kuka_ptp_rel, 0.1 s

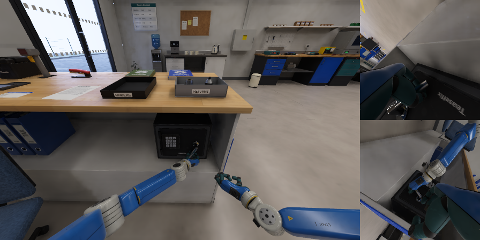R joints 39 80 -89 129 -54 -49 44, 500 -233 569, 92 -26 -29, 27 96 0, 23, tips 16 20 106, 16 74 108, 6 43 74. L joints 40 12 -55 65 -22 -18 -40, 704 -74 499, 100 3 -9, 1 92 39, 0, tips 13 -37 122, 18 -46 120, 4 -48 120. Torso joints 299. Base. Head 0 32. Camera 141 2 1111, 85 0 -53, 0 -100 0

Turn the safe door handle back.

L: PTP_REL {A1 -2.52, A2 -3.50, A3 5.82, A4 -1.95, A5 -4.76, A6 4.93, A7 0.89}
L: SET_thumb({thumb_x -3.4, thumb_y 25.2, thumb_z 11.2})
L: SET_index({index_x 0.3, index_y -18.2, index_z 7.1})
L: SET_middle({middle_x 0.0, middle_y -8.9, middle_z 3.9})
